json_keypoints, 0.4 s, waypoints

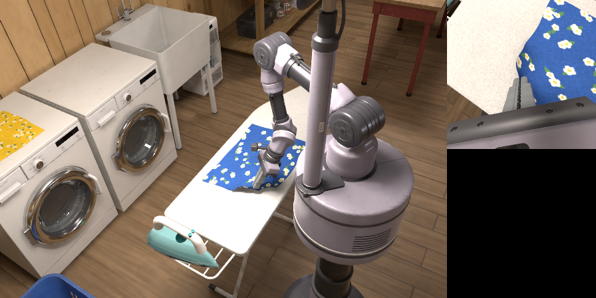R 281 234 925, 1 42 -91, 100 -2 1, 3. Camera -761 487 2137, 72 -10 -68, -21 -97 -8
{"arm": {"points": [279.3, 183.3, 1034.0, 269.7, 234.2, 925.1, 292.3, 233.8, 925.3]}}

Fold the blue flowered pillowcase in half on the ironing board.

{"arm": {"points": [355.0, 164.8, 1059.7, 354.0, 216.9, 951.1, 373.7, 213.5, 951.2]}}
